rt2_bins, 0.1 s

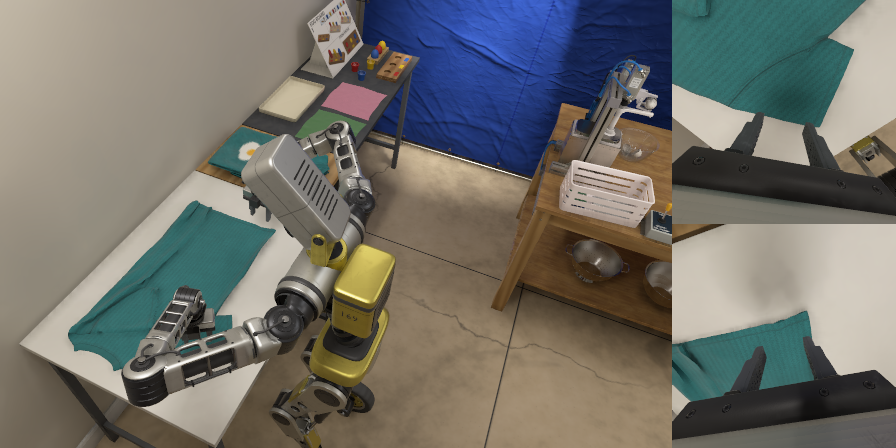R 440 -308 92, 6 0 -100, -100 -1 -6, 52. L 342 208 100, 6 -2 -100, -81 -58 -3, 55. Base. Camera -282 736 1385, 26 -63 -73, -91 -42 4

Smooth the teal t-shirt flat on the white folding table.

0 125 128 125 128 129 128 134 122 126 125 129 130 115 128 128 128 128
